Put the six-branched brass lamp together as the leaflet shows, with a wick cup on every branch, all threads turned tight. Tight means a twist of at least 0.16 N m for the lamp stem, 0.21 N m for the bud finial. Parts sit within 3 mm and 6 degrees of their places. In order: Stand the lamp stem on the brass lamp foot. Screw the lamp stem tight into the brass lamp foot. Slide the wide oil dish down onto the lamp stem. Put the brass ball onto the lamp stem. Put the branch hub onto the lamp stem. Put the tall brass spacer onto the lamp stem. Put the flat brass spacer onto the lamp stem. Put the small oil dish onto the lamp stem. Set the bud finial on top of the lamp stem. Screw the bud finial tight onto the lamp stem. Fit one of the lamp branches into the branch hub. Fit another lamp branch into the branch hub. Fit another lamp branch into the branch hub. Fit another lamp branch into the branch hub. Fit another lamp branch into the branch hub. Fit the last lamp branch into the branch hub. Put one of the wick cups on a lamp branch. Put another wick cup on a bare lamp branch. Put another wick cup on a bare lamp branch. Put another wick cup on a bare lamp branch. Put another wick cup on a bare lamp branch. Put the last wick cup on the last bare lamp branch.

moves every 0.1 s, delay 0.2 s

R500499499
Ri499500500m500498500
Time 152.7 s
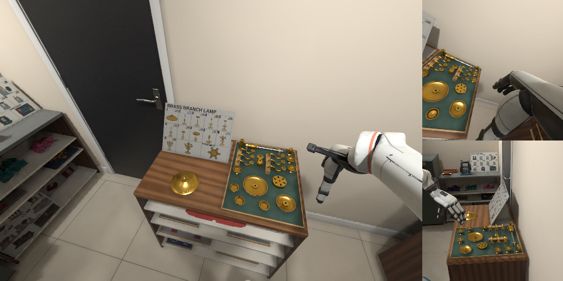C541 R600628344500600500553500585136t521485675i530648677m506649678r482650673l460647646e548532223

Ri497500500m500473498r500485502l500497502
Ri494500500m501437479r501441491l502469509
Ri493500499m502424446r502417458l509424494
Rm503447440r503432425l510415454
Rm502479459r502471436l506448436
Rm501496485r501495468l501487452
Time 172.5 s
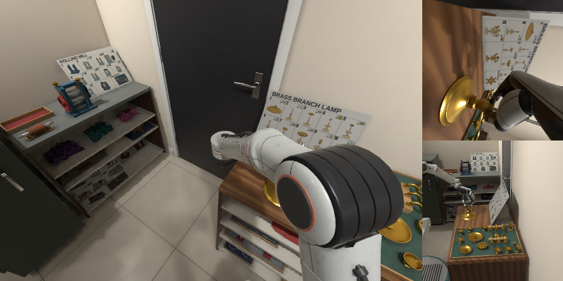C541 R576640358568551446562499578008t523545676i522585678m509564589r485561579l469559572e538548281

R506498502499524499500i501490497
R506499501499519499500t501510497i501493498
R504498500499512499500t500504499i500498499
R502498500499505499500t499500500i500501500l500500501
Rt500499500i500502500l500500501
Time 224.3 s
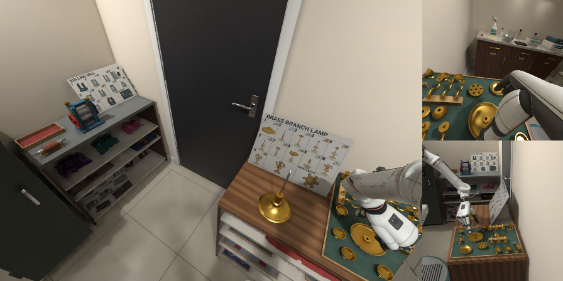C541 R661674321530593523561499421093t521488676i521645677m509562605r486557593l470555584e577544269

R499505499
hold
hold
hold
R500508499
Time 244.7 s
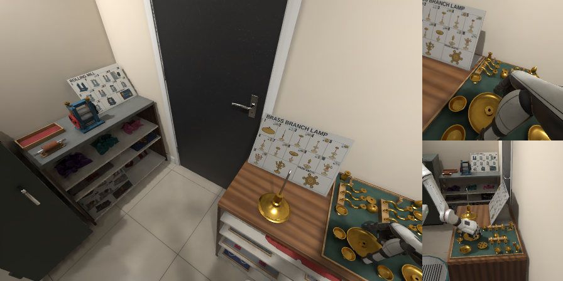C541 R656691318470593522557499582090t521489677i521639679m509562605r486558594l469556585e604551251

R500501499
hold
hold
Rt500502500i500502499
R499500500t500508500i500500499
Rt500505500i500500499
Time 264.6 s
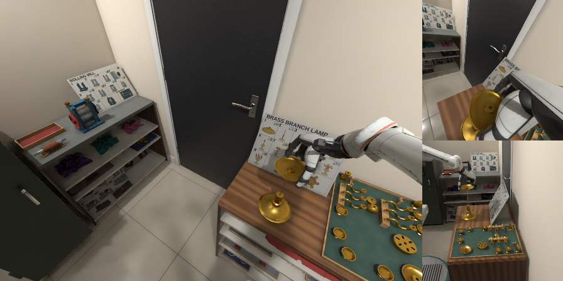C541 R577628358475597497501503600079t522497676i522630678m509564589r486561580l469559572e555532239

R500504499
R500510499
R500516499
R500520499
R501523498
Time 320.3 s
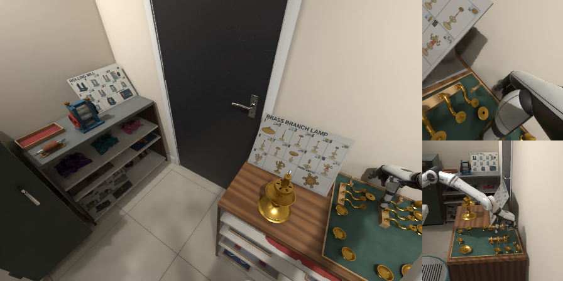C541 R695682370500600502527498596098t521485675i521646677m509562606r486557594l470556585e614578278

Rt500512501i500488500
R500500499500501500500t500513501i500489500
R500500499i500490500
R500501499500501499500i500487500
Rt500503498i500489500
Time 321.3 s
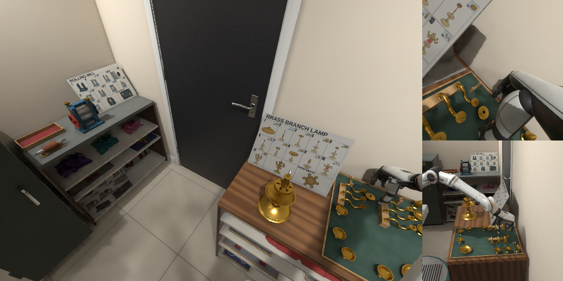C541 R695683370500600503529497596055t522509677i522609673m509562606r486557594l470556585e614578278

R500501499500501500500t500509492i501498493
Rt500510485
R499500499500501499500t501509489i500499500
R499501499500501499500t500505501i500496498m500500498r500500498l500500498
R499502499500501500500t500499500i500499499m500501500r499500500l501500500
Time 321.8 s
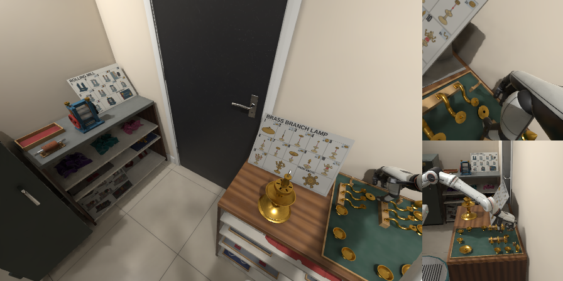C541 R696684370501600503531497595033t522528665i523603659m509562606r486557594l470556585e615579278

R500502499500501500500t500500494i500501500m500500501r500500501
R500501499500501500500t499501496i500499500m500500499r500501500l501500500
R500501500t500499496i500501500m500499500r500500501l500500501
R499501500500501500500t500500499i500499500r500500499l500499500
R499502499t500503498i500498499m500500498r500500498l500500498
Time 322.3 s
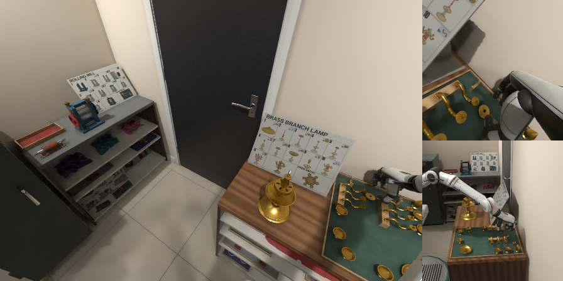C541 R696685370501600503533497594029t522530661i523601658m509562605r486557593l470556584e614579279

R499501499t501501497i500501500m500501500r500500499l501500500
R500502499500501500500t501500497r500500501l500500501
Rm500500502
R499502499500501499500
R499501499
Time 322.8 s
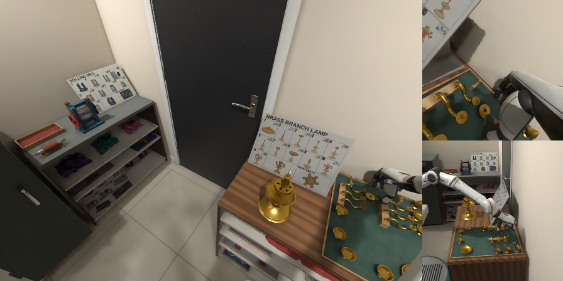C541 R696687370500600502534498594029t523531657i523602658m509562605r486557593l470555585e615580279

hold
hold
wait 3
R500507499500501500500
R500514499
R499519499
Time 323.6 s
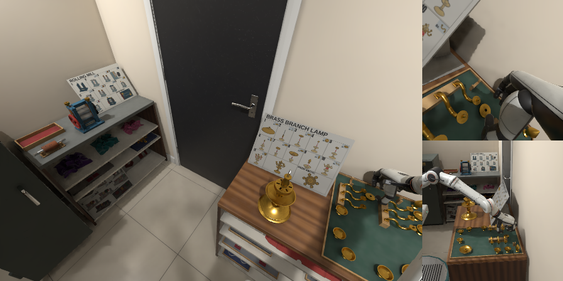C541 R696688370501600503535497594030t523531656i523602658m509562606r486557594l469555585e614579279

R499517499
R499515499
R499512499
R499507500
R499504500
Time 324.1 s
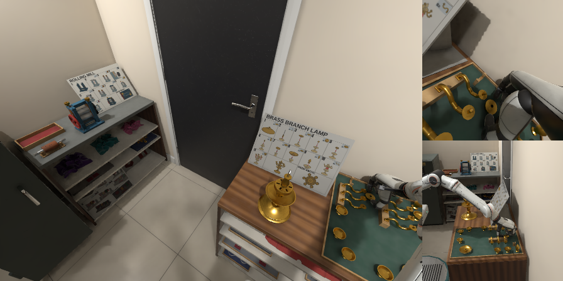C541 R696697370501600502535498593030t523531656i523602658m509562606r486557594l469555585e616584280

hold
R499502499500500501500
hold
hold
R499501499t500503499i500497499
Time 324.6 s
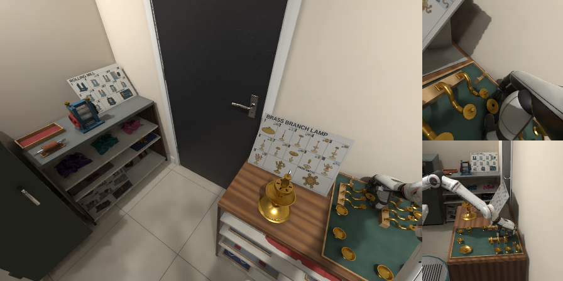C541 R696698370501600502536497593030t523531656i523602658m509562606r486557594l469555585e617585281

R499500499t501505499i501495499
hold
Ri501496499
Ri501494499
Rt500502500i500495500
Rt500505499i500495500
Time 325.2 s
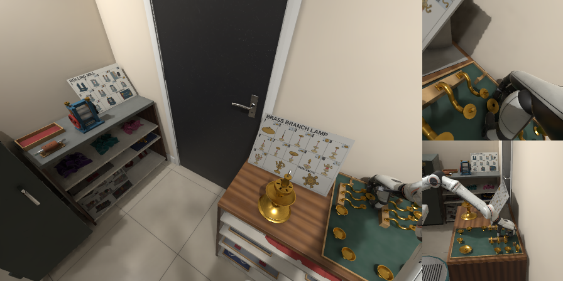C541 R696699370500600502536498593023t524535655i524597657m509562606r486557594l469555585e617585281

Ri500501500
Rt500500499i500499499
Rt500502499i501496498m500500498r500500498l501501498
Rt500504498i501492497m500499495r500500496l501501496
R499494500t500506498i501492497r500500496
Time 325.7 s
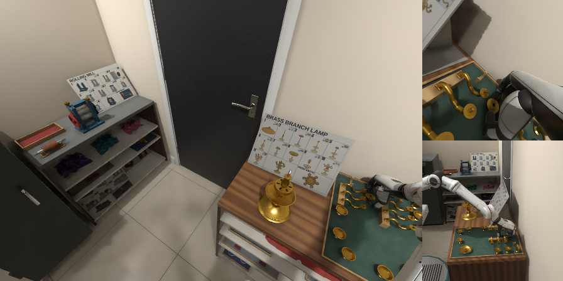C541 R696699370500600502536498593018t524538655i524594657m509562606r486557594l469555585e617585281

R499487500t501507498i501492498m500500495r500500496l501501496
R499478499t501508498m500500495r500500496l501501496
R498471498r500500496
R494460497m500500496r500501496l500501497
R488453495500500500500m500500496r500501496l500501497
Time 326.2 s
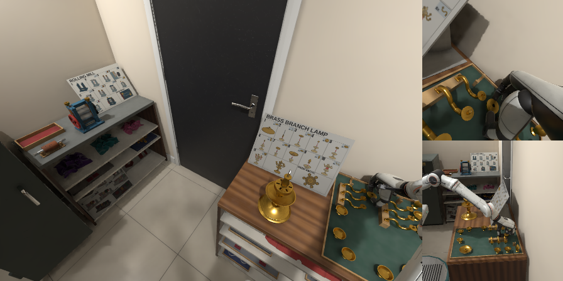C541 R696694370501600502536497593017t524538655i525591656m509561598r486557588l470557579e616583280

R480450492
R472454489m500501496r499501496l500501497
R464459488
R456464487499499501500
R451471488499494501500m500502498r500502499l500501499
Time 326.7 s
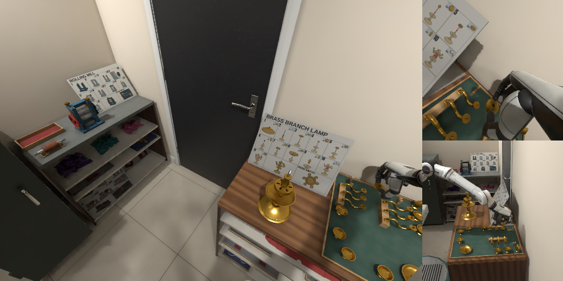C541 R688671367502600503536496593017t524538655i524591656m509561592r486558582l470558574e606564274

R448477489499489501500
R448482492499484502500
R446484494499479502500r499502499
R446485496499476502500
R445486498499474502500
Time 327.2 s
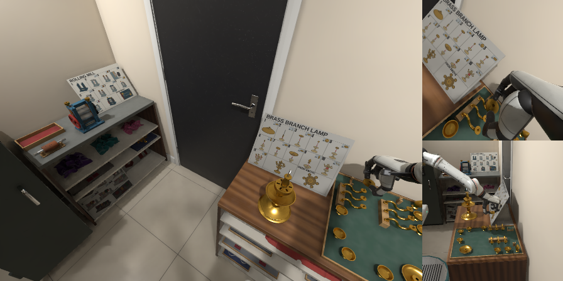C541 R662656361502600504522496597018t524538655i524591656m509564589r486560580l469560572e589547264

R444487501499472502500
R445488502499470502500
R446487504499470503500
R446486506499469503500
R445485508499469503500
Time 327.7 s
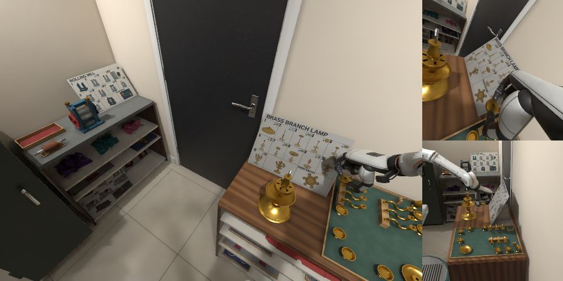C541 R633649360501600503473497596018t524538655i524591656m509564589r485561579l469560572e581542261

R445485509499470502500
R447484510499472502500
R447482511499473502500
R453482509499478502500
R458482507499482502500
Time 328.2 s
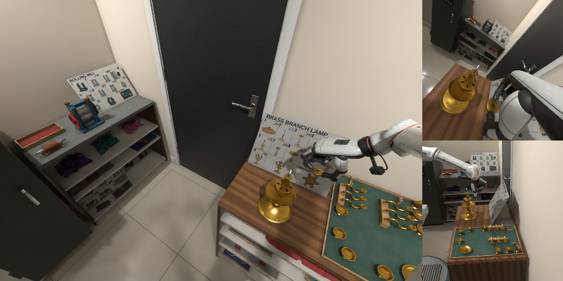C541 R604641364499600502426498567018t524538655i524591656m509564589r485561579l469560572e576542266

R464482504499485502500
R471484500499489502500
R481487496499493502500
R488489493499495502500
R494493494
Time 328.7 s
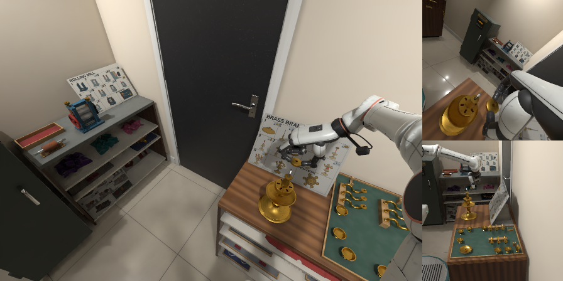C541 R583632367498600501408498540018t524538655i524591656m509564589r485561579l469560572e571542269

R497497496
R499499498500500500500
R500499499500500500500
hold
hold
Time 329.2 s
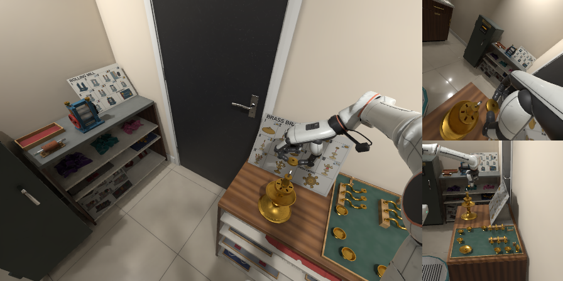C541 R579629366497600500407497536018t524538655i524591656m509564589r485561579l469560572e570541268

hold
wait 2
R501499498
hold
R500498498
hold
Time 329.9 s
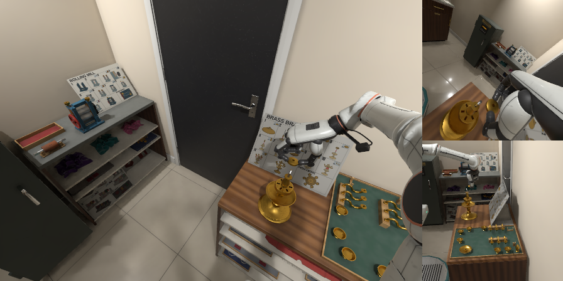C541 R579629366497600500407497536018t524538655i524591656m509564589r485561579l469560572e570542269

hold
R498499494
R496498489500500499500
R495498485
R494499485500499499500
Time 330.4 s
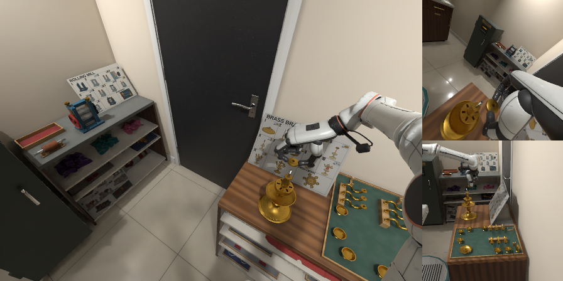C541 R579629364497600500407497536018t524538655i524591656m509564589r485561579l469560572e570541268

R496500488499499499500
R497499491
R498499494
R499500496
R499501498
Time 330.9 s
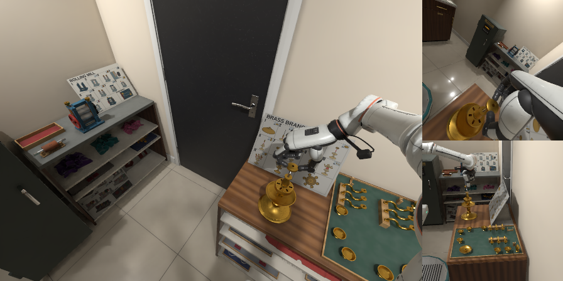C541 R576630358499600499406499535018t524538655i524591656m509564589r485561579l469560572e567538263

R500502499
R500503499
R500503498
R500503498
R500503499
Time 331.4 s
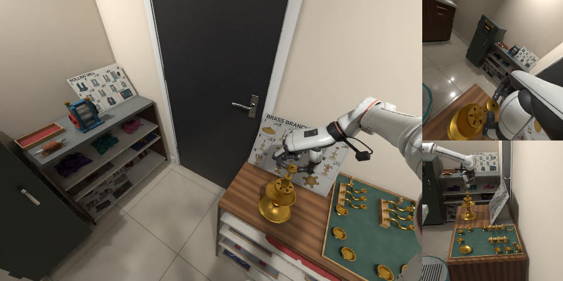C541 R576631358499600499406499535018t524538655i524591656m509564589r485561579l469560572e567538263

hold
hold
hold
R500503498
R500507498
R500510498
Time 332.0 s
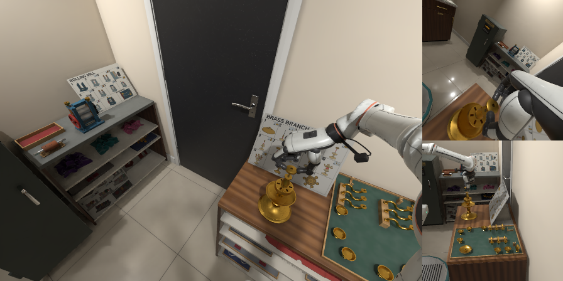C541 R576632358499600499406499535018t524538655i524591656m509564589r485561579l469560572e567538263

R500511499
R500511499
R500510498
R500505498
R500504498t502506498i501495498
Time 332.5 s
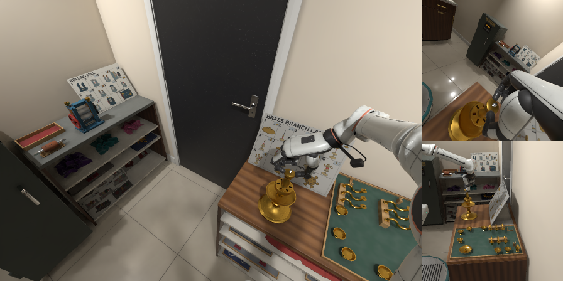C541 R576638358499600499406499535018t524538655i524591656m509564589r485561579l469560572e568539265

R500502499t500502499i500498499
R500501499t500499500i500501500
Ri500501500
R500499498t500498500i500502500
Rt500498500i500502500
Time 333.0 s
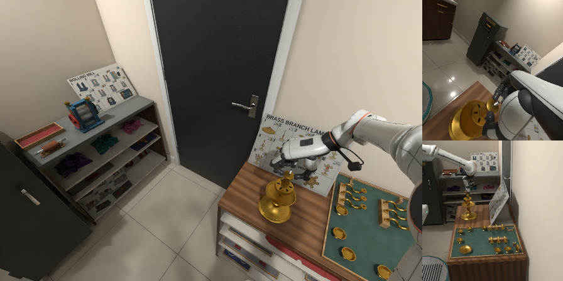C541 R576641358499600499406499535020t524537655i524592656m509564589r485561579l469560572e568540265

Rt499494500i499507500m500499503r500499502l500499502
Rt499496500m500499508l501497506
Rt499499500m500499508r500497508l501498504
Rt500501500i500502500m500500509r500498505l501498507
R500498499t498497505i499504505m500499508r501496506l500500504
R501497500t498497505m500499507r501498505l500500504
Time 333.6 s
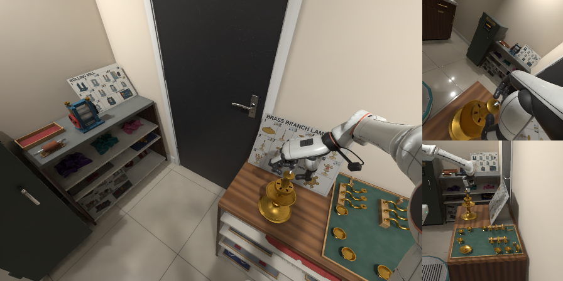C541 R576641358499600499406499535028t523532655i523600657m509563596r485559583l469557577e568540265

R503492504500501500500l501500502
R508488509500502500500t499498504i499502504r500500503l501500502
R520487513500503500500t498495511i499508514r499501502l501499502
R533489515500504500500t501490515i500508514r499501502
R543496507499506501500t501486512i500514510r500501502
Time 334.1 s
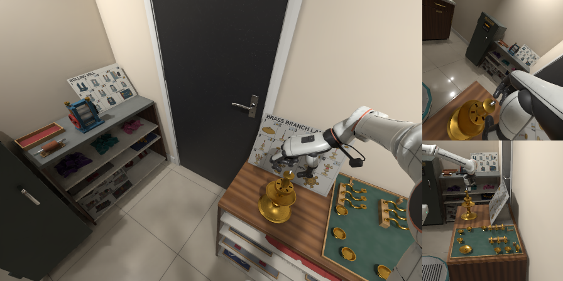C541 R578638360499600499407499536033t521529660i522604663m509562605r487556591l469557583e569540266

R551503497499507501500t500486505i500514503l500499501
R552507487499508500500t503490501i500511501
R549509480499508500500t503493500
R547510476499509500500t503495500
R546511473499510500500t498498500
